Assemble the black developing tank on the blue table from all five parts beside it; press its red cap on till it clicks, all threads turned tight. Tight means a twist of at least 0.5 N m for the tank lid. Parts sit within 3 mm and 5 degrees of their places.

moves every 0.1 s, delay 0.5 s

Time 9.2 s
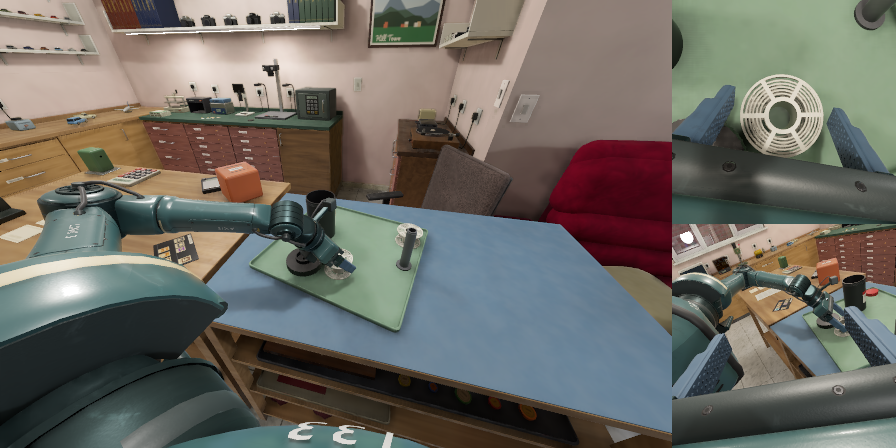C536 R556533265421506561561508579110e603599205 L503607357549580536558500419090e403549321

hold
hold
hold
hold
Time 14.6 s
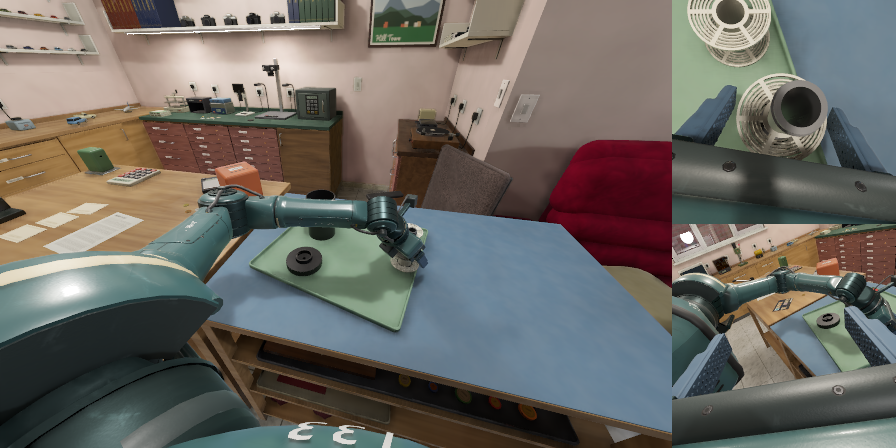C536 R556533265421506561561508579110e603599205 L549605360550579535557501418088e446559339

L520474524500509499500
L516473531501510498500
L509479536501511498500
L502490538501510498500
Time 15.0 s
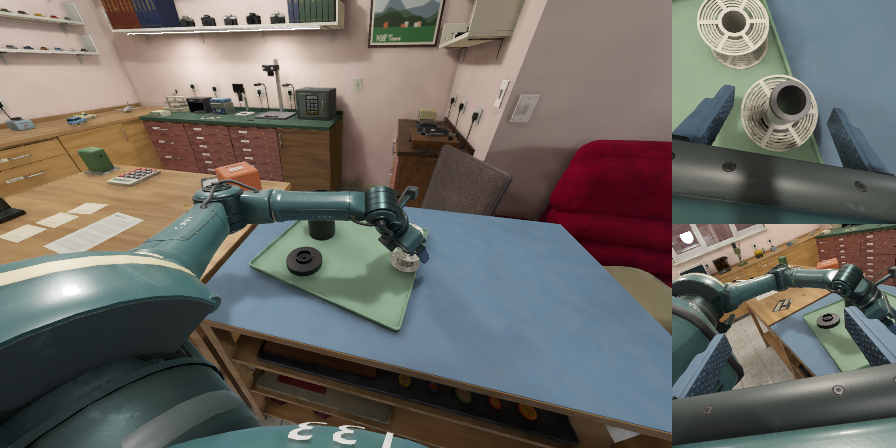C536 R556533266421506561561508579110e603599205 L548599360551579534555501417091e445557339

L499506534500510498500
L499522526500510498500
L500528516501508498500
L502523507501506499500
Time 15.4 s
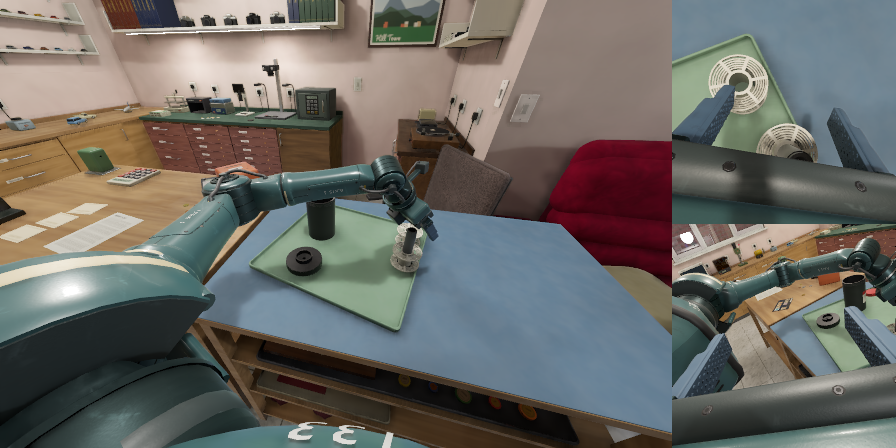C536 R556533266421506561561508579110e603599205 L556588371557578527543500410091e450553340

L502514503501503499500
L501506501
hold
hold
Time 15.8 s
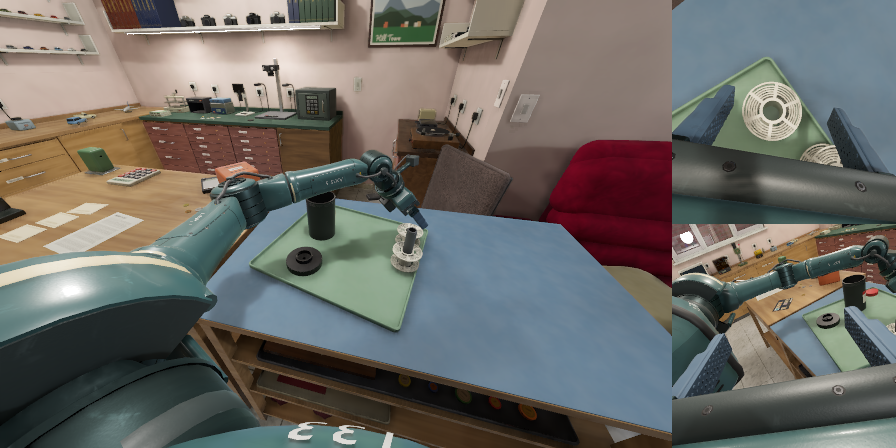C536 R556533265421506561561508579110e603599205 L555593384562576519530499405091e453555340

L501507501
L503514502
L505520501
L505520501500501500500
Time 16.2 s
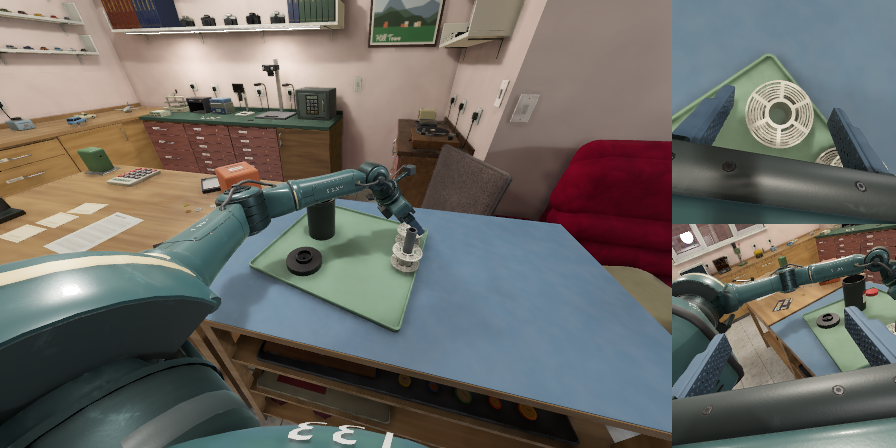C536 R556533265421506561561508579110e603599205 L556598386564575517526500403091e455558340

L504517501
L503512501
hold
hold
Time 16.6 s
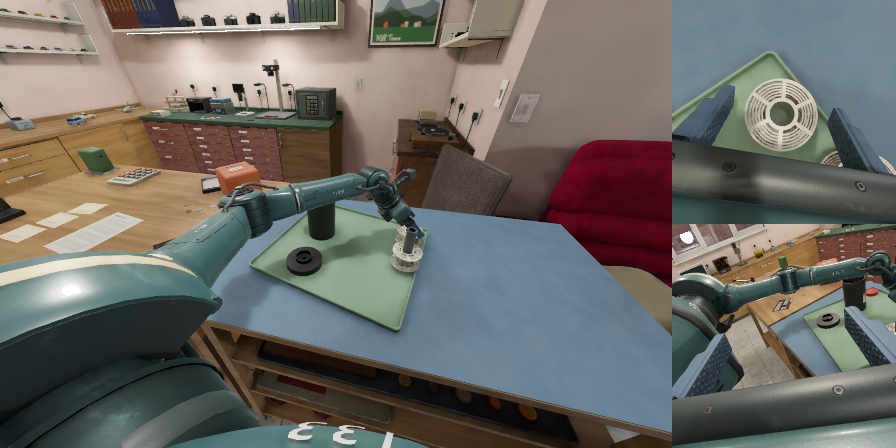C536 R556533265421506561561508579110e603599205 L557603386564575517526500403091e457560339

L500500500500500500480
hold
hold
hold
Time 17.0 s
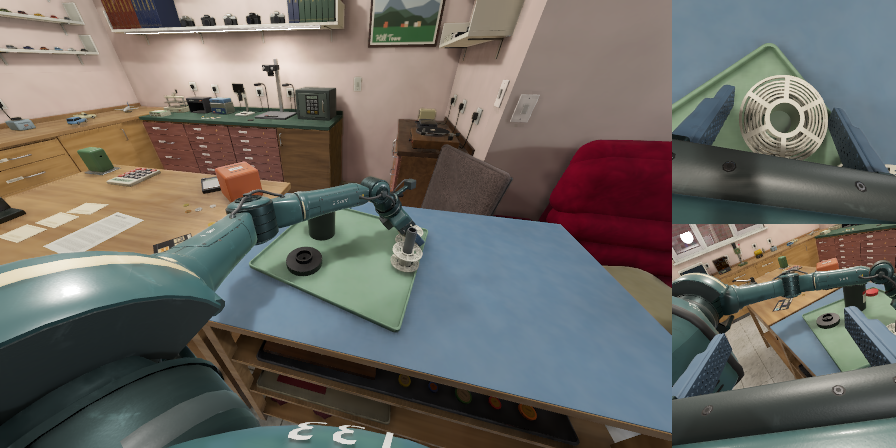C536 R556533265421506561561508579110e603599205 L558609386564575517525500403091e459563339

hold
hold
L500492500
L500482500500499500500
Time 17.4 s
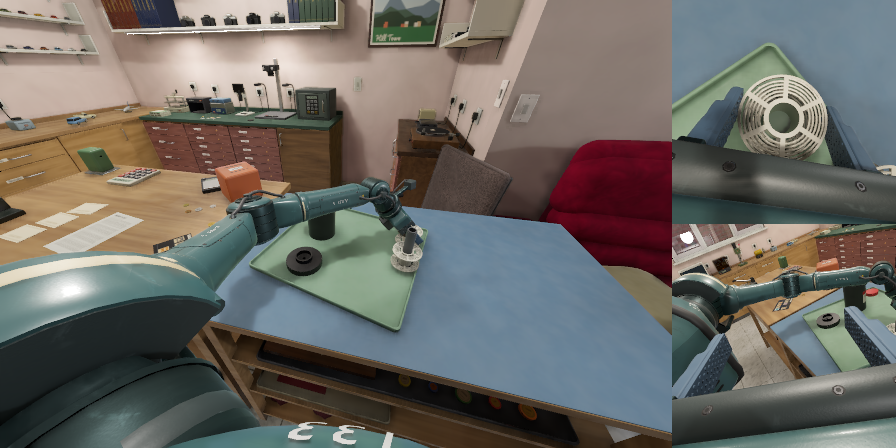C536 R556533265421506561561508579110e603599205 L558609386564575517525500403075e459563339

L500469502
L501461503500499500500
L501455502500498500500e500477504
L500454499e499475504
L495457489500498500500
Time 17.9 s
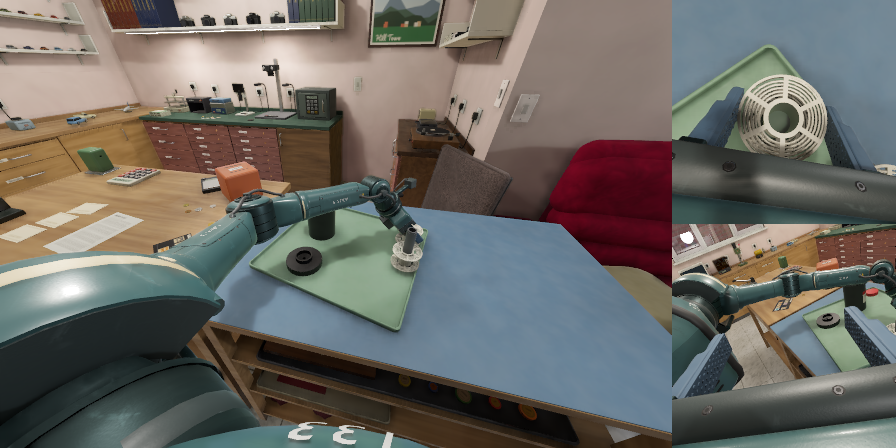C536 R556533265421506561561508579110e603599205 L558607386564575517525500403075e459562339

L490465478
L485475468500498501500
L484484461
L484493460500498500500
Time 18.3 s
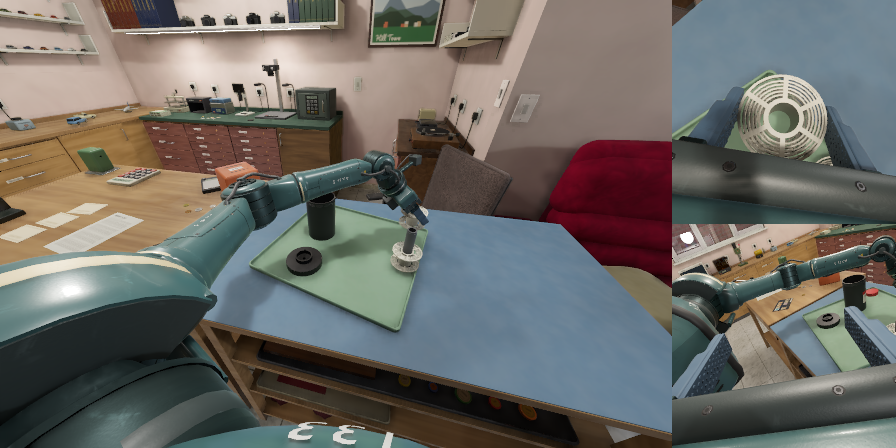C536 R556533266421506561561508579110e603599205 L559589387564575518528500404075e458555340

L485499463
L488504472499499500500
L493505481
L497503491
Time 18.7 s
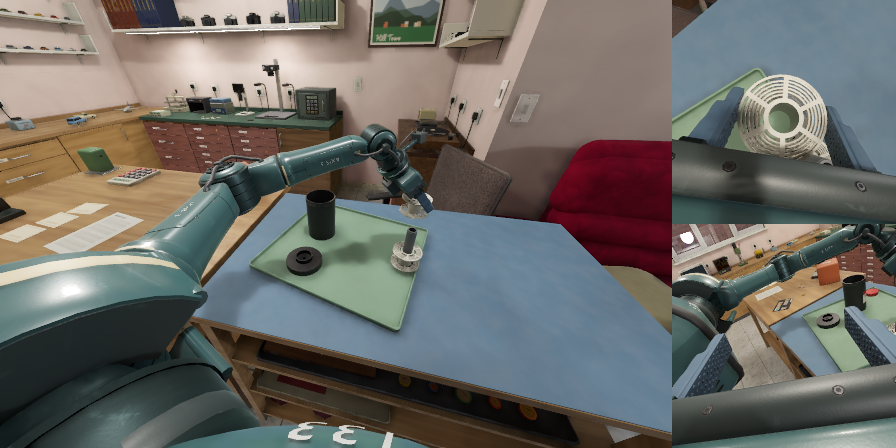C536 R556533265421506561561508579110e603599205 L553574374563575520530500405075e448547341

L499501497
hold
hold
L504504500
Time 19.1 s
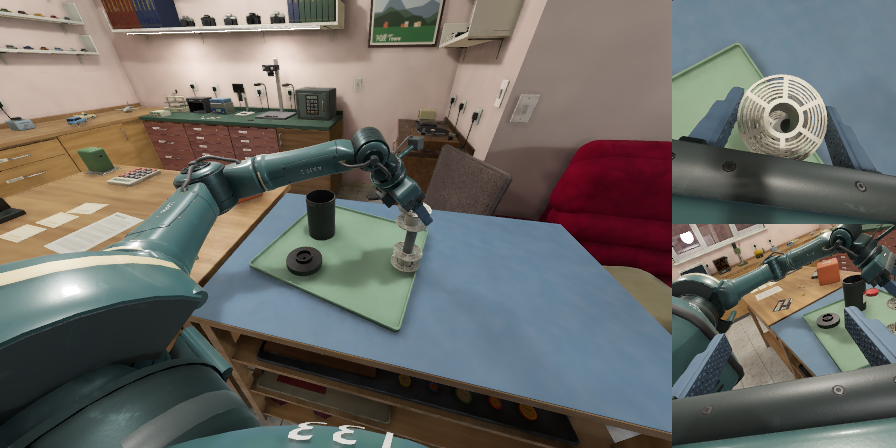C536 R556533266421506561561508579110e603599205 L548574362563575521532500405075e441547340

L507508499
L505510499
L502511500
L500511500
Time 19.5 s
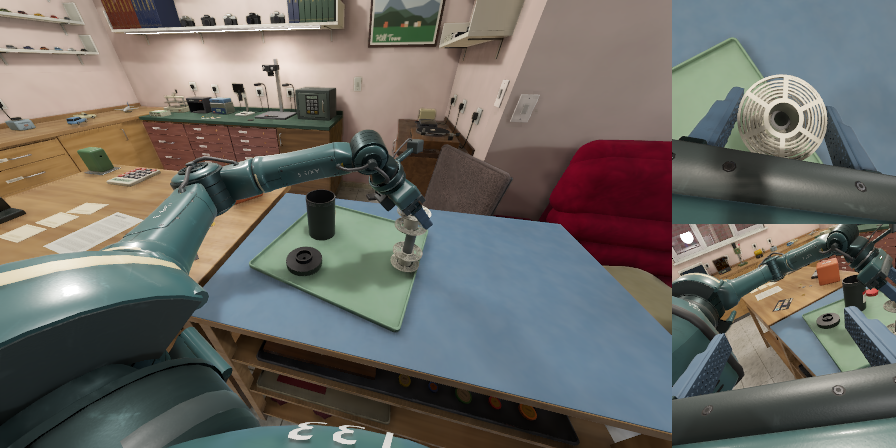C536 R556533265421506561561508579110e603599205 L548575361562575521532500405075e440547339

L500512500
L500508500
L500504500
hold
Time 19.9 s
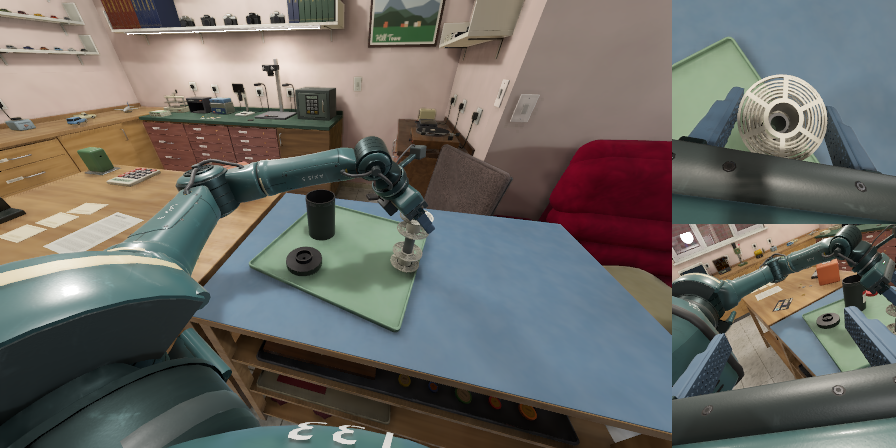C536 R556533265421506561561508579110e603599205 L550578360563575521532500405075e442548340

hold
L500510500
L500520500
L500528501
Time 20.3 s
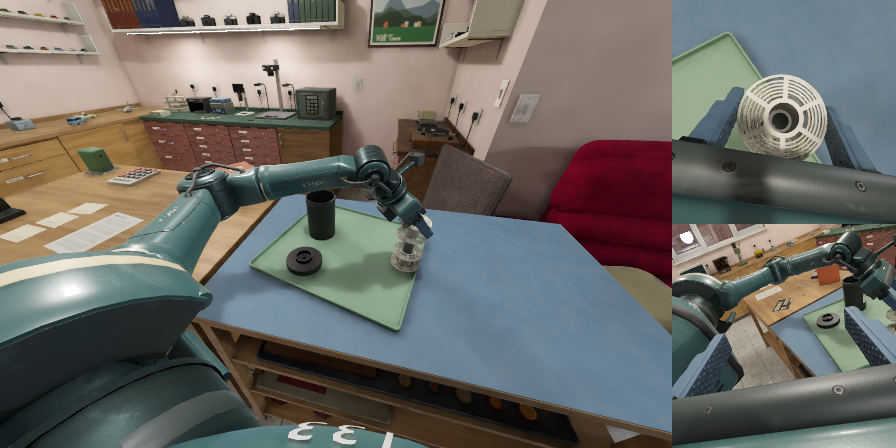C536 R556533266421506561561508579110e603599205 L550581360563575521532500405075e441550340

L501530501
L501526500
L500518500
L500510500
hold
